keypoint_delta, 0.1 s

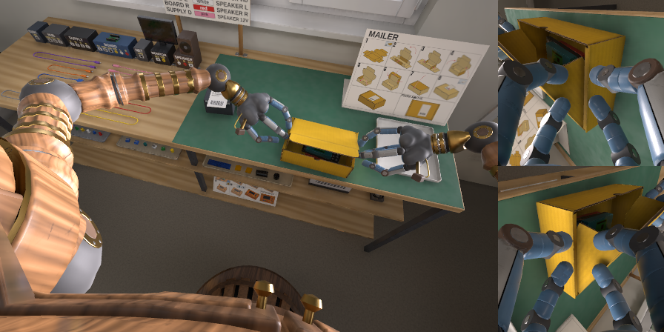R 387 668 449, -73 64 25, -20 -55 81, 43, tips 0 -28 179, 30 3 180, 0 35 181, -28 0 179. L 109 669 542, 73 64 -23, -65 55 -53, 42, tips 0 28 179, 31 -3 180, -1 -34 181, -27 0 179. Base. Camera 1538, 0 86 52, 100 0 0

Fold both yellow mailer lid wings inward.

R523482506501503495498498503t500503499i496498498m501497499r503500499 L481473513502498501497504496t500496500i492502500m501506501r505500500 B500500500
